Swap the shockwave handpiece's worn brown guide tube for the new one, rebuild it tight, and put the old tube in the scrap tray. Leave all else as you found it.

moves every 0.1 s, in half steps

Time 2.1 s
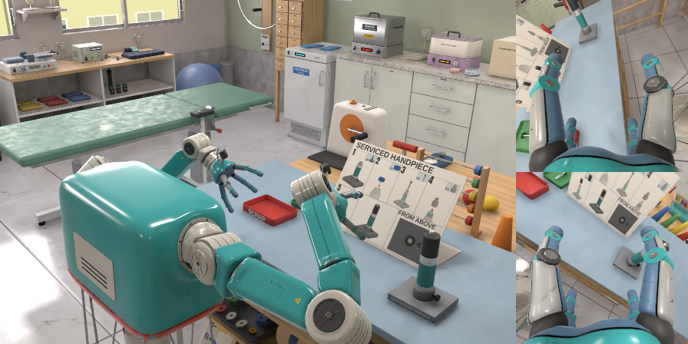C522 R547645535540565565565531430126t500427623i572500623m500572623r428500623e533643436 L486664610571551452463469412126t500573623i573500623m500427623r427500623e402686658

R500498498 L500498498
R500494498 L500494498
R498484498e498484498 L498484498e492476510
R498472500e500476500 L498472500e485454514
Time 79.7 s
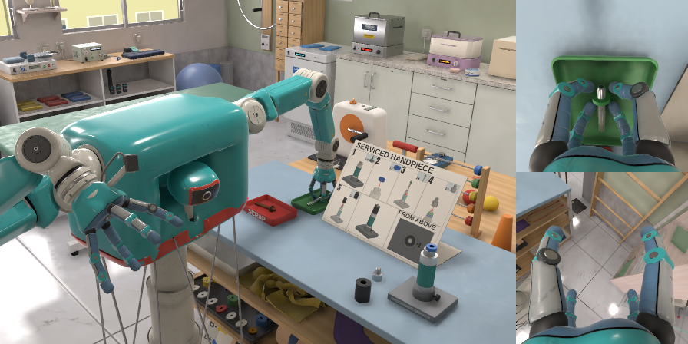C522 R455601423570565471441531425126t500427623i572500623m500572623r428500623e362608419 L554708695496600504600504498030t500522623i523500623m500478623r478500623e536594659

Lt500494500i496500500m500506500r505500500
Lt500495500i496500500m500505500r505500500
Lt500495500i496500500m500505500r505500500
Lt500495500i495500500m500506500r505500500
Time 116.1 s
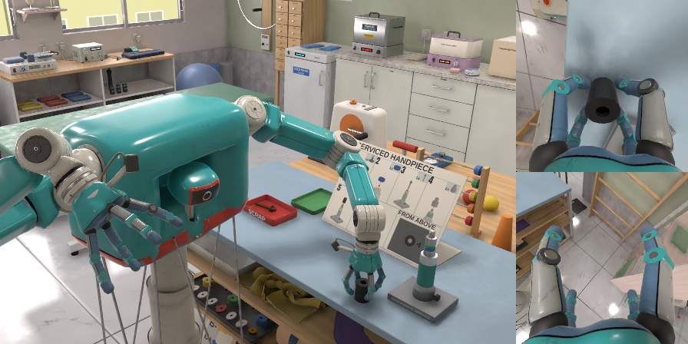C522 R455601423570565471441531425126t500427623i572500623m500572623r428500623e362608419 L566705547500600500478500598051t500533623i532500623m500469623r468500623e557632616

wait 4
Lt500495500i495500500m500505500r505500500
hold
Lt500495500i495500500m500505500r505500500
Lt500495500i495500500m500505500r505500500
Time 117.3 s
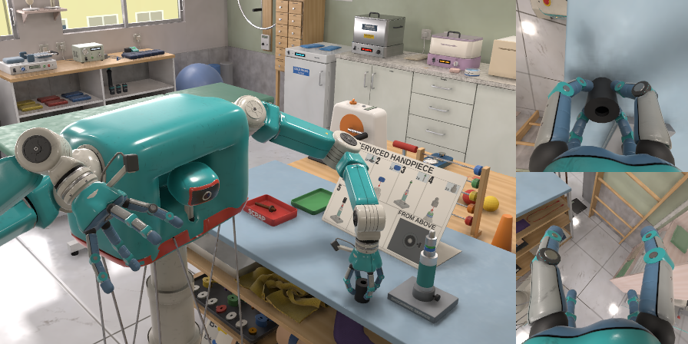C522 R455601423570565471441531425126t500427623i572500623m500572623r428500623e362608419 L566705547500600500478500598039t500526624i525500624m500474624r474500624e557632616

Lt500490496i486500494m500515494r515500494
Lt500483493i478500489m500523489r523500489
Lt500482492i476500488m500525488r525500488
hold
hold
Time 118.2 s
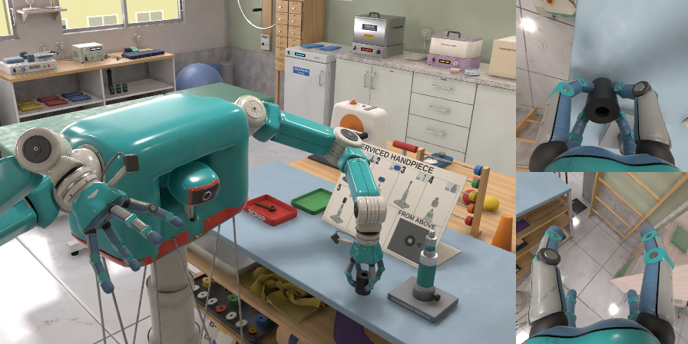C522 R455601423570565471441531425126t500427623i572500623m500572623r428500623e362608419 L566697547500600500471500596035t500524623i524500623m500476623r476500623e558628618

L498418500500438502500
L498420500500430500500
L498424500500426500500
L500428500500426500500
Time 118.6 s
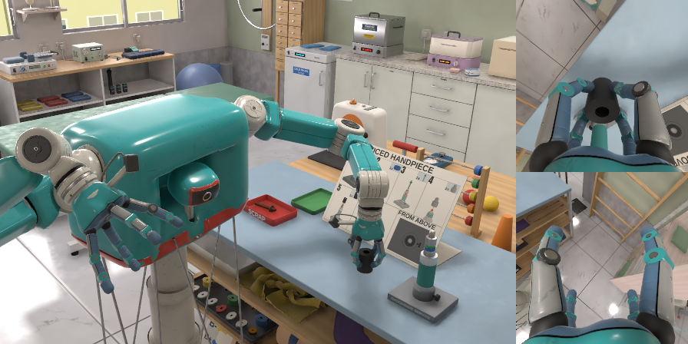C522 R455601423570565471441531425126t500427623i572500623m500572623r428500623e362608419 L566680547500600500427500569035t500524623i524500623m500476623r476500623e560622619

L500434500500426502500
L498438500500424502500
L498438500500424500500
L500438502500424500500
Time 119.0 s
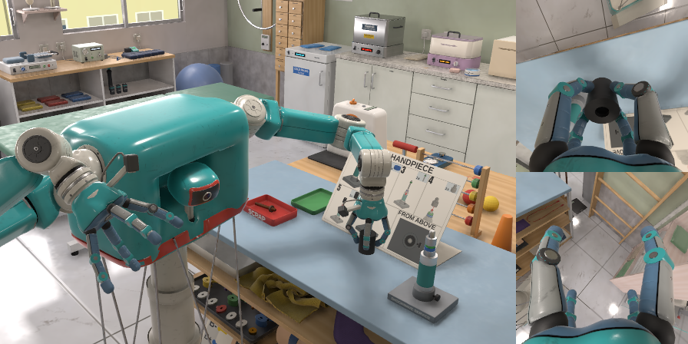C522 R455601423570565471441531425126t500427623i572500623m500572623r428500623e362608419 L566666547500600500402500519035t500524623i524500623m500476623r476500623e561618619

L506440501500424500500
L512444497500426502500
L522450497500424502500e507478492
L532454497500426500500e509460492
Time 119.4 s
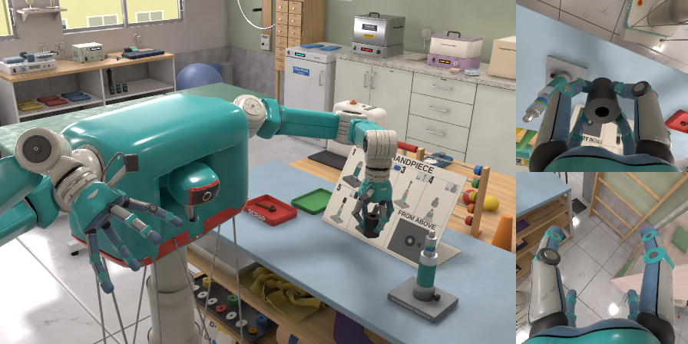C522 R455601423570565471441531425126t500427623i572500623m500572623r428500623e362608419 L568655547499600500405499469035t500524623i524500623m500476623r476500623e562614617

L542462497500426500500e508462490
L551474497500426500500e506480489
L556484496500424500500e505492485
L560492495500426500500
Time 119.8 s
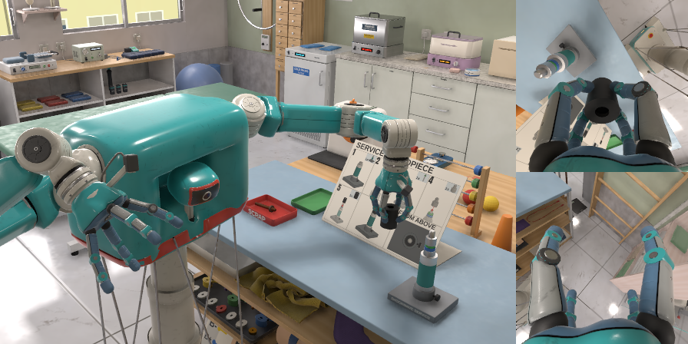C522 R455602423570565471441531425126t500427623i572500623m500572623r428500623e362608419 L580649546499600500443500418035t500524623i524500623m500476623r476500623e564608615

L566496494502426500500
L568498493502426500500
L571496495500430498500
L569498495500438498500
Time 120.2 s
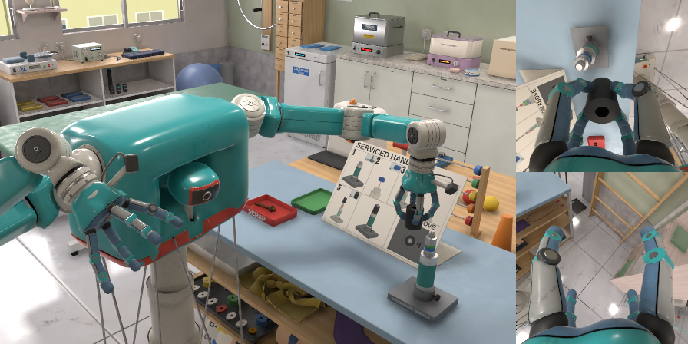C522 R455602423570565471441531425126t500427623i572500623m500572623r428500623e362608419 L596648544499600500495500400035t500524623i524500623m500476623r476500623e565608608

L560498495500454498500
L546498496500468500500
L524496499500484500500
L506496501500496498500
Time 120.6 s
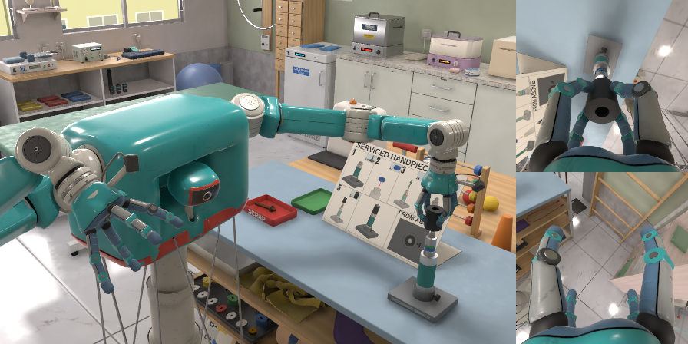C522 R455602423570565471441531425126t500427623i572500623m500572623r428500623e362608419 L606649543499600500521501402035t500524623i524500623m500476623r476500623e566607602

hold
hold
hold
hold
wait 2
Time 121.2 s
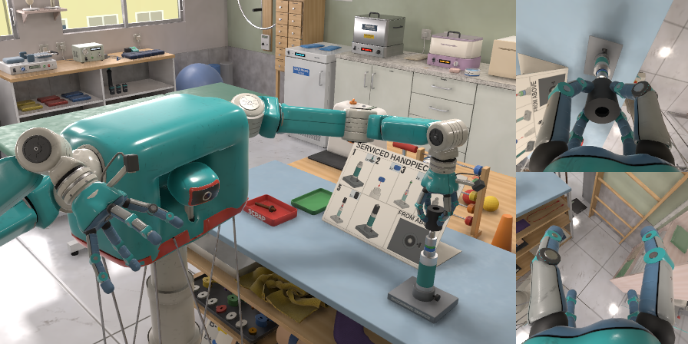C522 R455601423570565471441531425126t500427623i572500623m500572623r428500623e362608419 L606648543500600500521500402035t500524623i524500623m500476623r476500623e566607602

L498502500
L500506500500498500500
L500508500
L498510502
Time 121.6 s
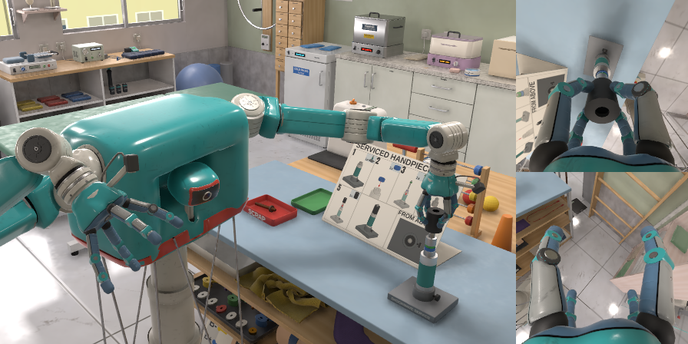C522 R455601423570565471441531425126t500427623i572500623m500572623r428500623e362608419 L606650543500600500522500402035t500524623i524500623m500476623r476500623e566608602

L498510502
L498508500
L498508500
L498508500500498500500
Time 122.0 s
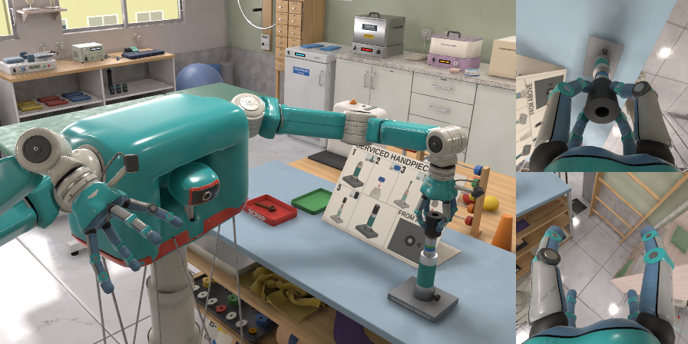C522 R455601423570565471441531425126t500427623i572500623m500572623r428500623e362608419 L606653543500600500522500403035t500524623i524500623m500476623r476500623e566609602

L498508500
L500508502
L500508502
L498508500
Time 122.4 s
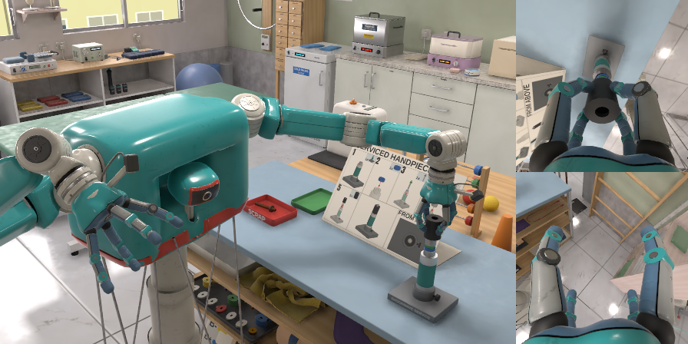C522 R455601423570565471441531425126t500427623i572500623m500572623r428500623e362608419 L606655543500600500523500403035t500524623i524500623m500476623r476500623e565611602

L498508500
L498508500
L500508502
L500508502
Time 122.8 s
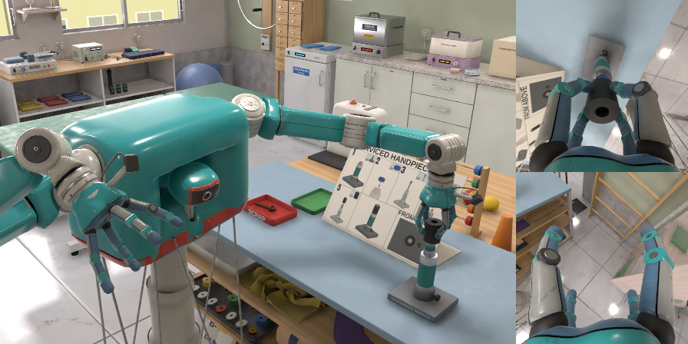C522 R455601423570565471441531425126t500427623i572500623m500572623r428500623e362608419 L606658543500600500523500403035t500524623i524500623m500476623r476500623e565612602

L498508500
L498506500
L498506500
L498508500
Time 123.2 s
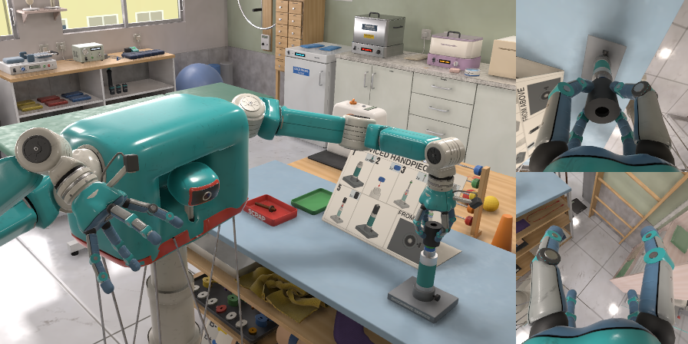C522 R455601423570565471441531425126t500427623i572500623m500572623r428500623e362608419 L606660543500600500523500403035t500524623i524500623m500476623r476500623e565613602

L498510500
L500508500
L500508502
L498508502
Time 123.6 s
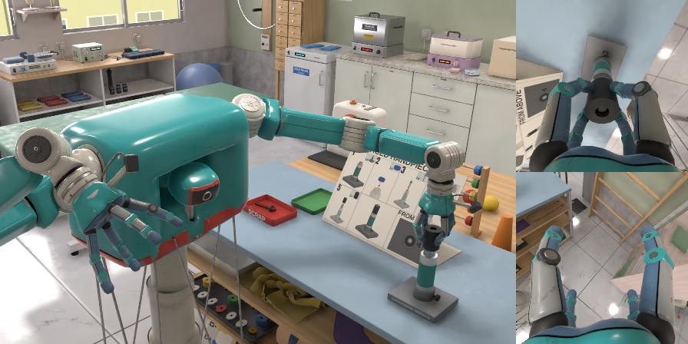C522 R455601423570565471441531425126t500427623i572500623m500572623r428500623e362608419 L606663543500600500523500403035t500524623i524500623m500476623r476500623e565614602

L498508500
L498506500
L500508502
L500508502
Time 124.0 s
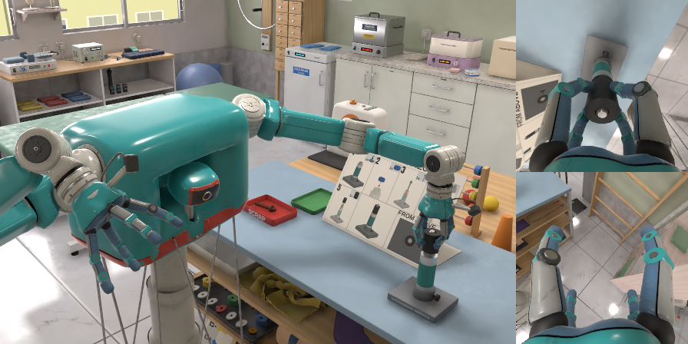C522 R455601423570565471441531425126t500427623i572500623m500572623r428500623e362608419 L606665543500600500523500403035t500524623i524500623m500476623r476500623e565615602

L498508500
L498508500
hold
L500498500
hold
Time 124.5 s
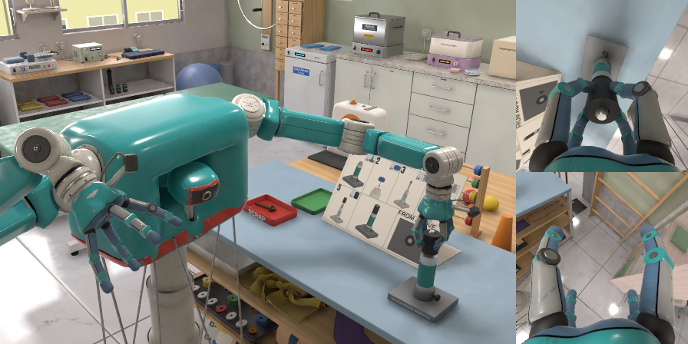C522 R455601423570565471441531425126t500427623i572500623m500572623r428500623e362608419 L606666543500600500523500403035t500524623i524500623m500476623r476500623e565616602

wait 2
Li477501489m499524488r524501488
Li477501489m499524488r524501488
Li477501489m499524488r524501488
L500500502500510500500i477501489m499524488r524501488
L500500502500522500500i477501489m499524488r524501488
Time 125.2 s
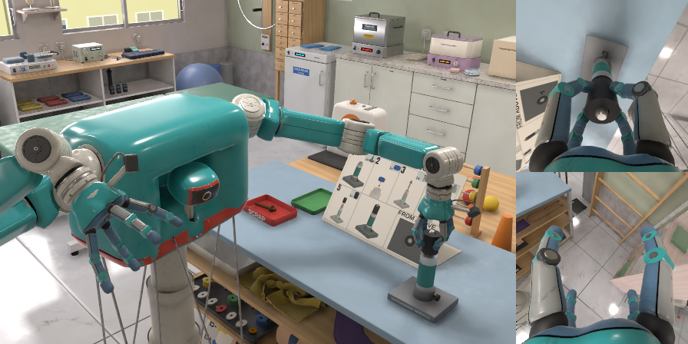C522 R455601423570565471441531425126t500427623i572500623m500572623r428500623e362608419 L606666543500600500520500402035t500524623i524500623m500476623r476500623e565616602

L500500502500538500500i477501489m499524488r524501488
L500500502500556500500i477501489m499523488r524501488
L500500502500572500500i477501489m499523488r524501488
L500502502500584498500i477501489m499523489r524501488
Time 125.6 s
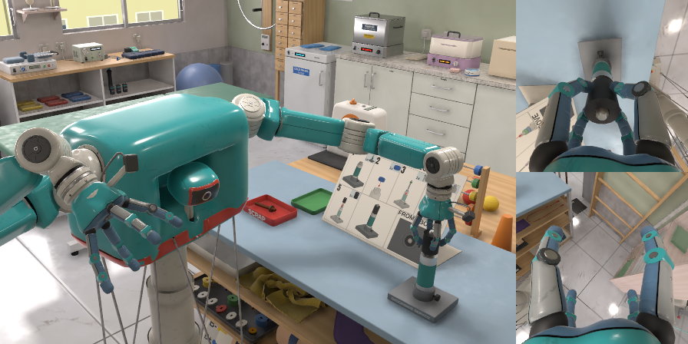C522 R455601423570565471441531425126t500427623i572500623m500572623r428500623e362608419 L606666543500600500480500402035t500524623i524500623m500476622r476500623e565615602

L500500502500590498500i477501489m499523489r524501488
L500500502500592500500i477501489m499523489r524501488
L500502502500592500500i477501489m499523489r524501488
L501502504500592500500i477501489m499523489r524501488
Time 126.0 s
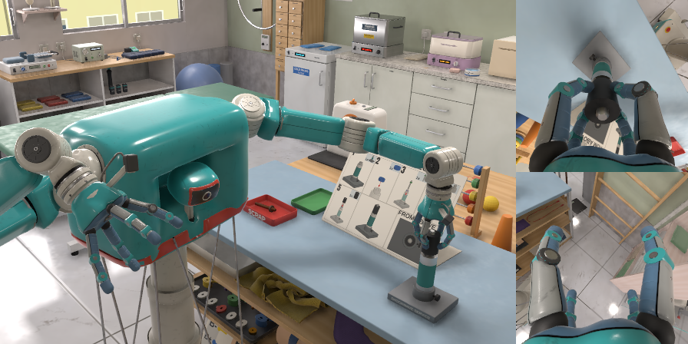C522 R455601423570565471441531425126t500427623i572500623m500572623r428500623e362608419 L606666543500600500423500436035t500524623i524500623m500476622r476500623e565615603

L501500504500592500500i477501489m498523489r524501488
L501500504500590500500i477501489m498523489r524501488
L501502504500592498500i477501489m498523489r524501488
L503502503500592498500i477501489m498523489r524501488
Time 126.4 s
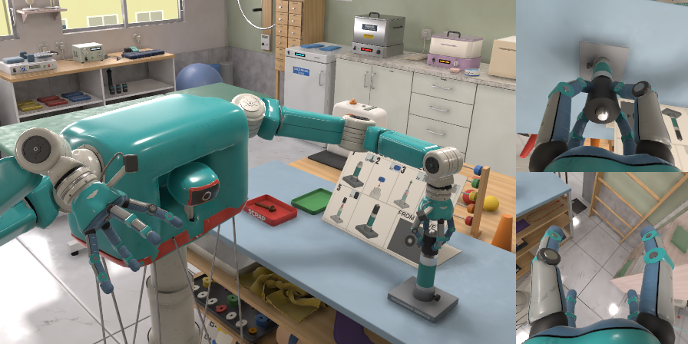C522 R455601423570565471441531425126t500427623i572500623m500572623r428500623e362608419 L606666543500600500400500500035t500524623i524500623m500476622r476500622e565614603

L503500503502592500500i477501489m498523489r524501488
L503500503502592500500i477501488m498523489r523501488
L503502503500592500500i477501488m498523489r523501488
L503500503500590500500i477501488m498523489r523501488
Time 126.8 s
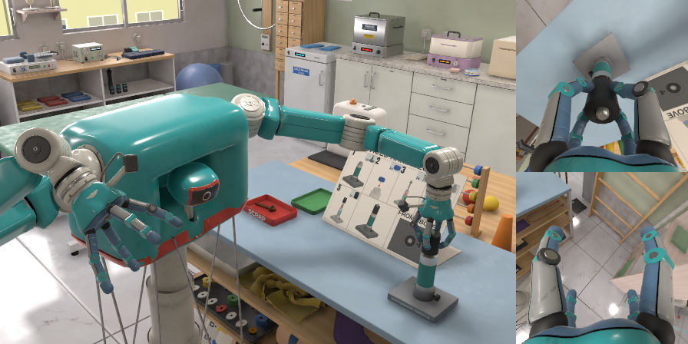C522 R455601423570565471441531425126t500427623i572500623m500572623r428500623e362608419 L606666543500600500423500564035t500524623i524500623m500476622r476500622e565613603

L503500503500590498500i477501489m498523489r523501489
L502500502500590498500i477501489m498523489r523501489
L502500502500592500500i477501489m499523489r523501489
L504500501500592500500i477501489m499523489r523501489
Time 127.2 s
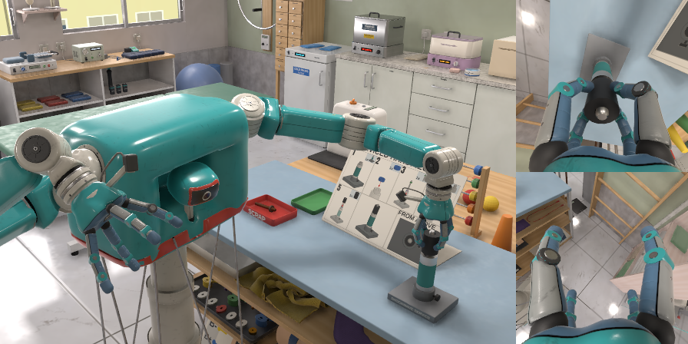C522 R455601423570565471441531425126t500427623i572500623m500572623r428500623e362608419 L606666543500600500481500598035t500524623i524500623m500476622r476500622e565612603

L504502501500592498500i477501488m499523489r523501489
L502500502500590498500i477501488m499523489r523501489
L502500502500592498500i477501488m499523489r523501489
L504500501500592500500i477501489m499523489r523501489
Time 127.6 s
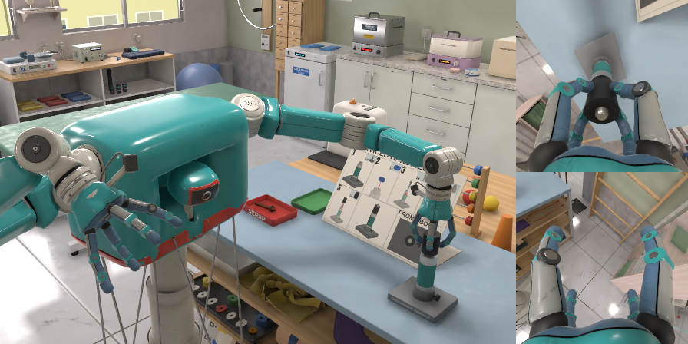C522 R455601423570565471441531425126t500427623i572500623m500572623r428500623e362608419 L606666543500600500548500588035t500524623i524500622m500476622r476500622e565612603

L502500502500592500500i477501489m499523489r523501489
L502500500500590498500i477501489m499523489r523501489
L502500500500590498500i477501489m499523489r523501489
L502500500500592498500i477501489m499523489r523501489
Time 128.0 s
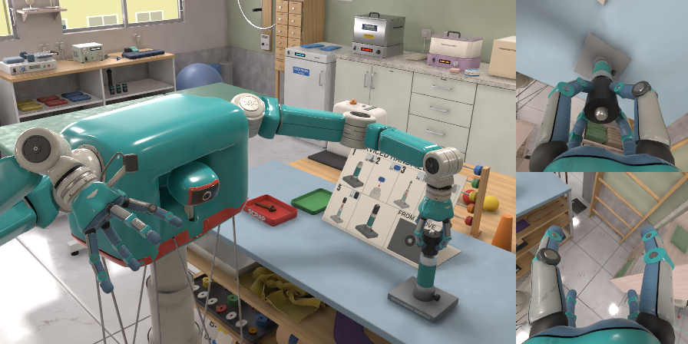C522 R455601423570565471441531425126t500427623i572500623m500572623r428500623e362608419 L606666543500600500593500538035t500524623i524500622m500476623r476500622e565611603

L502502500500592500500i477501489m499523489r523501489
L502500500500592500500i477501489m499523489r523501489
L502500500500592500500i477501489m499523489r523501489
L502500500500590498500i477501489m499523489r523501489
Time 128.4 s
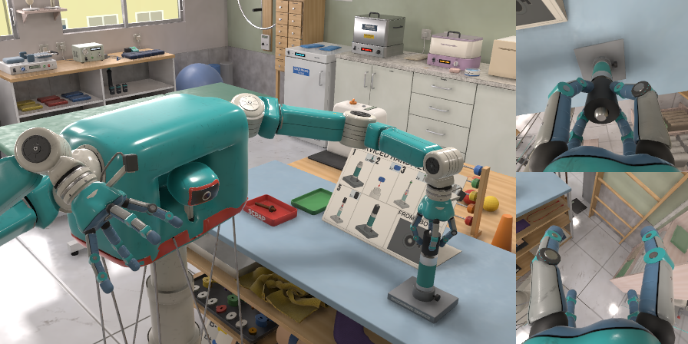C522 R455601423570565471441531425126t500427623i572500623m500572623r428500623e362608419 L606666543499600500595501470035t500524622i524500622m500476623r476500622e565611603

L500500500500582498500i477501489m499524489r523501489
L500502500500570500500i477501489m499524489r523501489
L502502500500544500500i477501489m499524489r523501489
Li477501489m499524489r523501489
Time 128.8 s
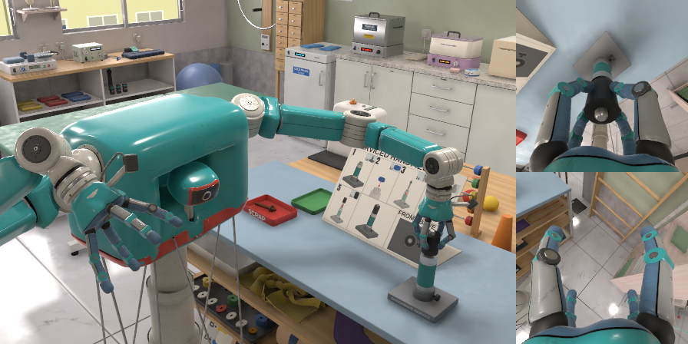C522 R455601423570565471441531425126t500427623i572500623m500572623r428500623e362608419 L606666543500600500569500428035t500524622i524500622m500476623r476500622e565611603

Li477501489m499524489r523501489
Li477501489m499524489r523501489
L500498500i477501489m499524489r523501489
Li477501489m499524489r523501489
Li477501489m499524489r523501489
Li477501489m499524489r523501489
L500498500i477501489m499524489r523501489
Li477501489m499524489r523501489
Li477501489m499524489r523501489
Li477501489m499524489r523501489
Li477501489m499524489r523501489
Lt500491496i488501495m499513495r512501495
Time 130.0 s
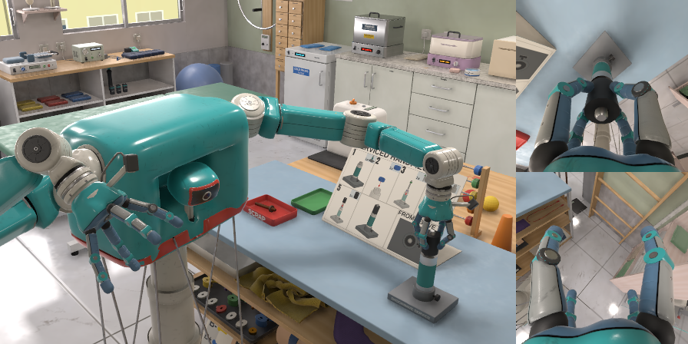C522 R455601423570565471441531425126t500427623i572500623m500572623r428500623e362608419 L606666543500600500569500427035t500524623i524500622m500476623r476500622e565610603

L500500502500498500500t500501500i499500500m500501500r501500500
L500502502500484500500t500502500i501500500m500499500r499500500
L500502502500464500500t500503500i503500500m500497500r498500500
L500502502500438500500t500503500i504500500m500497500r497500500
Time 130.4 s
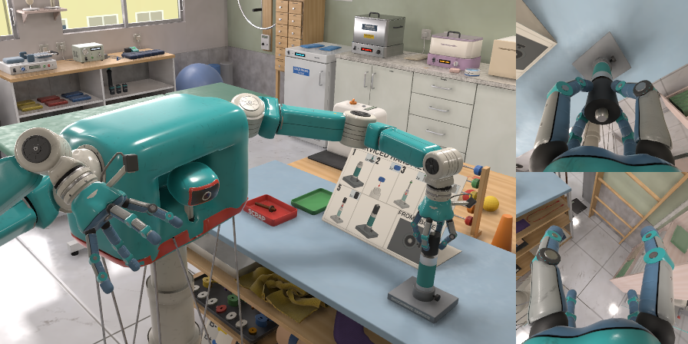C522 R455601423570565471441531425126t500427623i572500623m500572623r428500623e362608419 L606667543500600500582500442040t500527623i526500623m500473623r473500623e565611603

L500500500500408500500t500505500i506500500m500494500r495500500
L500496500500390500500r495500500
L498496502500384500500t500504500
L498496502500384500500i502500500r498500500
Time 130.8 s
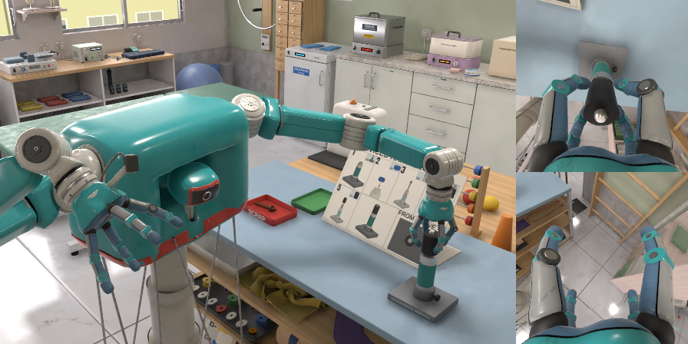C522 R455601423570565471441531425126t500427623i572500623m500572623r428500623e362608419 L606666543500600500598500521050t500532623i531500623m500468623r468500623e565613603

L498498500500384500500
L498498500500384500500e500502500
L498498500498382502500
L500496500498384500500
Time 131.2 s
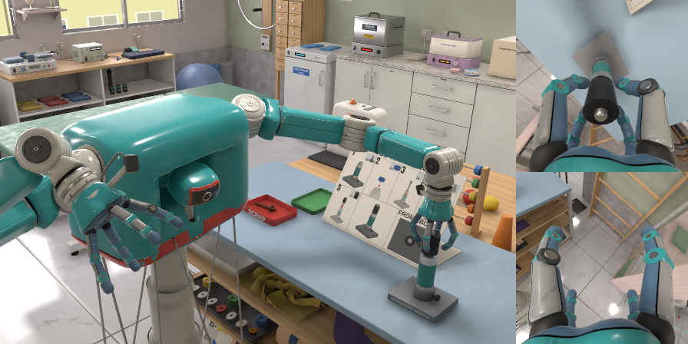C522 R455602423570565471441531425126t500427623i572500623m500572623r428500623e362608419 L606666543500600500546500589051t500532623i532500623m500468623r468500623e565614603

L498498502500382500500
L498496500500382502500
L498496500500384502500
L500498500500384500500
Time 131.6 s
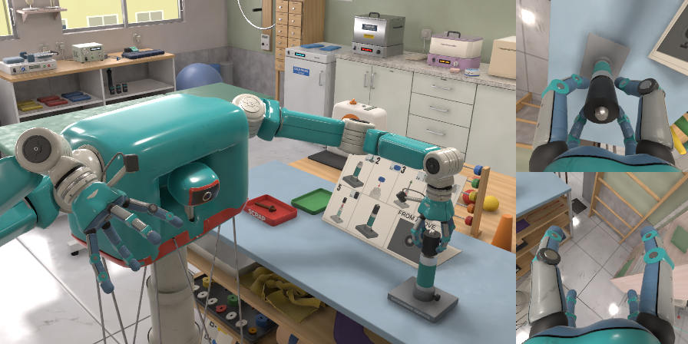C522 R455601423570565471441531425126t500427623i572500623m500572623r428500623e362608419 L606666543500600500460500592051t500532623i532500623m500468623r468500623e565616602

L498498502500384500500e502502498
L498496502500382500500
L498496500500382500500
L498498500500384502500
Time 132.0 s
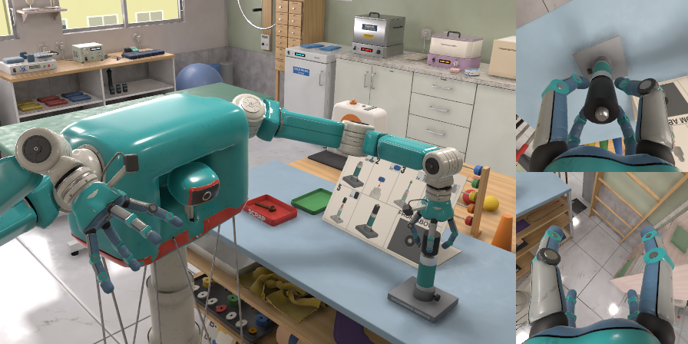C522 R455601423570565471441531425126t500427623i572500623m500572623r428500623e362608419 L606666543500600500404500527051t500532623i532500623m500468623r468500623e564617602

L500496500500384502500
L498498502500384500500
L498498502500384500500
L498496500500384500500
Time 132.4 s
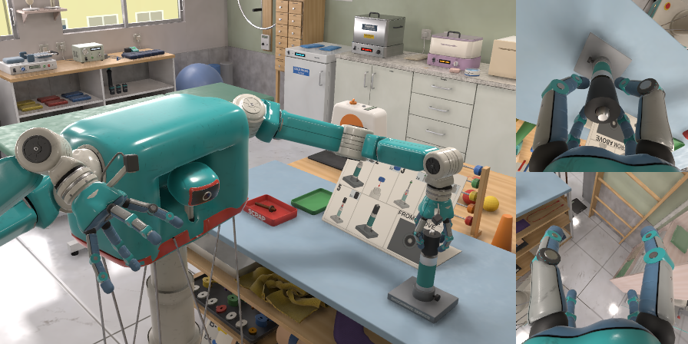C522 R455601423570565471441531425126t500427623i572500623m500572623r428500623e362608419 L606666543500600500418500442051t500532623i532500623m500468623r468500623e564620601

L500496500500382500500
L498498500500384500500e499508496
L498498502500384502500
L498496500500396500500
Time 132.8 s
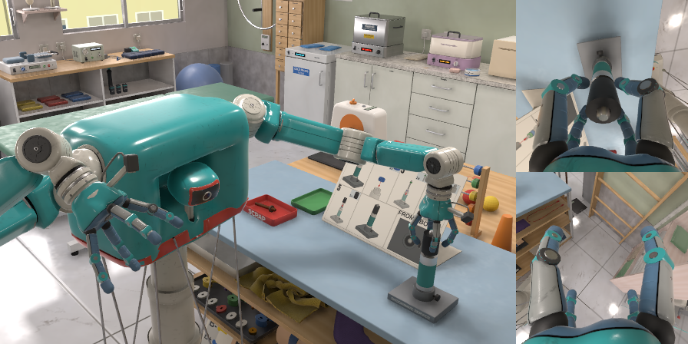C522 R455601423570565471441531425126t500427623i572500623m500572623r428500623e362608419 L606666543499600500492500400051t500532623i532500623m500468623r468500623e563622600

L498498500502416500500
L498498500500444500500
L500498500500476500500
hold
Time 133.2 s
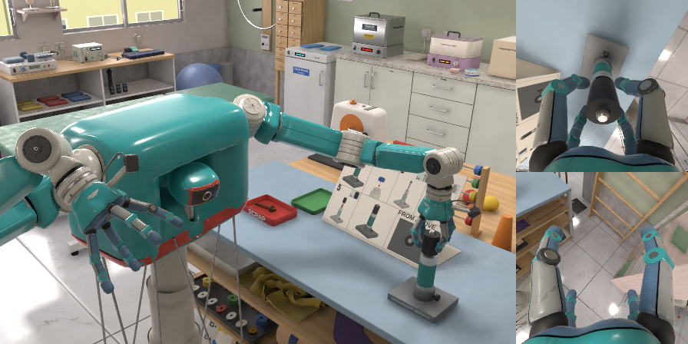C522 R455601423570565471441531425126t500427623i572500623m500572623r428500623e362608419 L606666543500600500526500403051t500532623i532500623m500468623r468500623e562624599

hold
hold
L498498502500502500500t500496500i496500500m500505500r505500500
L498498502500508500500
L498496500500520500500t500496500i496500500m500505500r505500500
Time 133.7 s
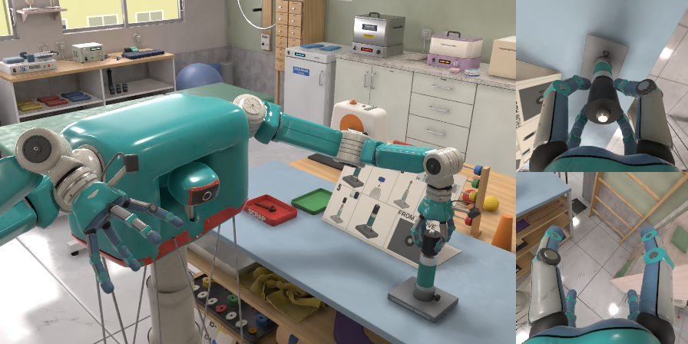C522 R455601423570565471441531425126t500427623i572500623m500572623r428500623e362608419 L606666543500600500521500402045t500529623i529500623m500471623r471500623e562624599

L498496500500538500500t500496500i496500500m500505500r505500500
L500498500500570500500t500496500i496500500m500505500r505500500
L500498502500600498500t500496500i496500500m500505500r505500500
L500496502498614498500t500501500i496500500m500500499r499500500e504482511
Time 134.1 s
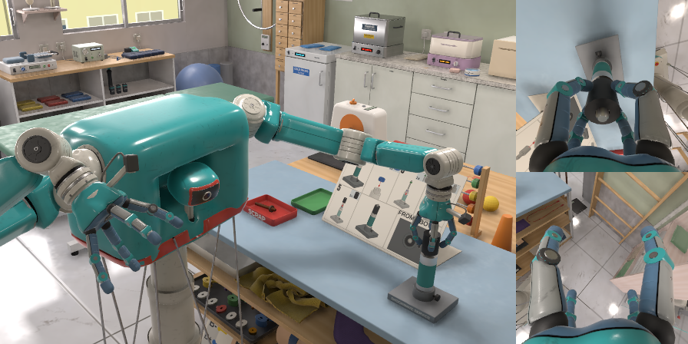C522 R455601423570565471441531425126t500427623i572500623m500572623r428500623e362608419 L606666543500600500463500407038t500526623i526500623m500475624r474500624e563623600

L500496502498616500500t500499500i499500500m500501499r502500499
L498496502500616500500t500493498i491500497m500510496r511500496
L498498500500616500500t500486495i483500493m500519493r521500492
L498498500500616500500
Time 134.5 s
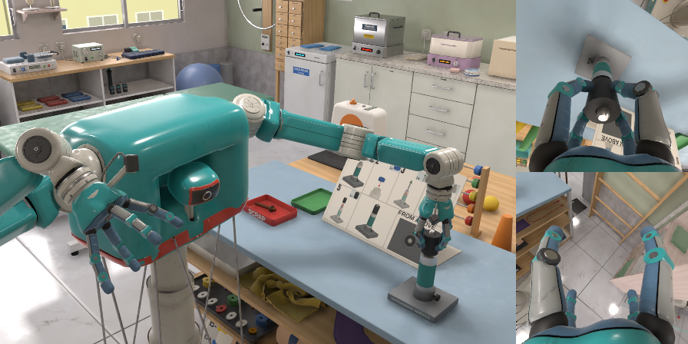C522 R455602423570565471441531425126t500427623i572500623m500572623r428500623e362608419 L606666543500600500405500470036t500526623i525500623m500476622r475500623e564620601

L498496502500616498500i483500493r518500492
L498496502500618498500
L498496502500618500500t500487495i482500492m500518492r519500492
L498496502500616500500t500488495i483500493m500517493r517500493e505484503
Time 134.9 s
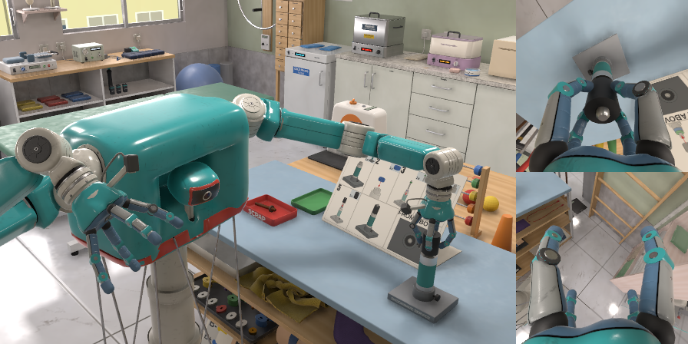C522 R455602423570565471441531425126t500427623i572500623m500572623r428500623e362608419 L606666543500600500417500555036t500525623i525500623m500476623r476500623e564618602

L498496502500616500500t500486494i481500491m500519491r520500491
L498496502500618500500t500484493i479500490m500522490r522500490
L500496502500616500500t500483492i476500488m500524488r524500488
L501496504500616498500
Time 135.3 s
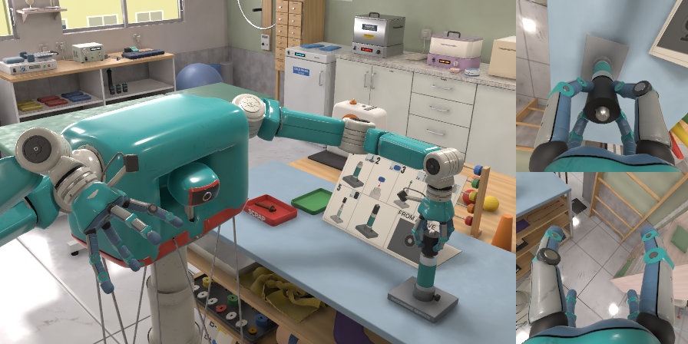C522 R455601423570565471441531425126t500427623i572500623m500572623r428500623e362608419 L606666543499600500490500599035t500525623i524500623m500476623r476500623e565615602

L501496504500618498500
L501496504500616498500
L501496504500616500500
L501496504500616500500e502486502
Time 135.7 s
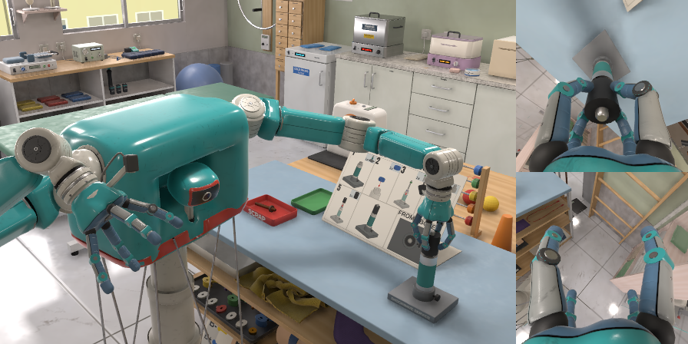C522 R455601423570565471441531425126t500427623i572500623m500572623r428500623e362608419 L606666543499600500570500571035t500525623i524500623m500476623r476500623e565614603

L502496502500616498500
L502496502500618498500
L502496502500618498500
L502496502500618498500
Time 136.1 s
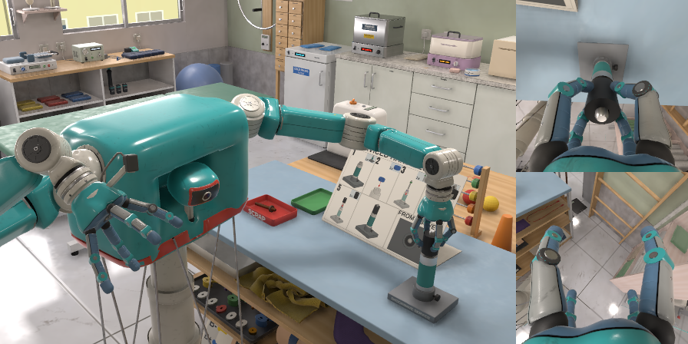C522 R455601423570565471441531425126t500427623i572500623m500572623r428500623e362608419 L606667543500600500600500490035t500525623i524500623m500476623r476500623e565612603

L502496502500612498500
L502496502500596498500
L502496502500572500500
L502496502500538500500
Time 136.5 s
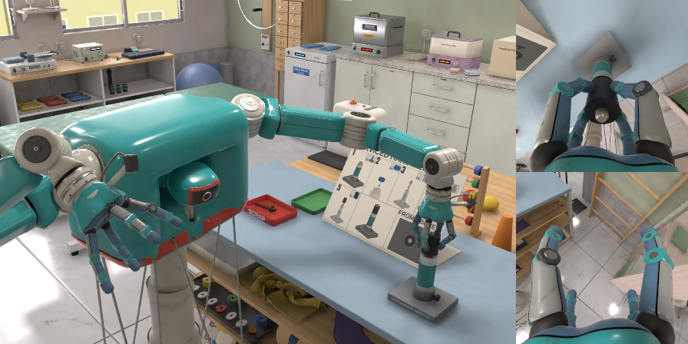C522 R455601423570565471441531425126t500427623i572500623m500572623r428500623e362608419 L606667543499600501574501433035t500525623i524500623m500476623r476500623e565611603

L502496502500514498500
hold
hold
L502494500498496500500t500491497i488500495m500513495r513500495
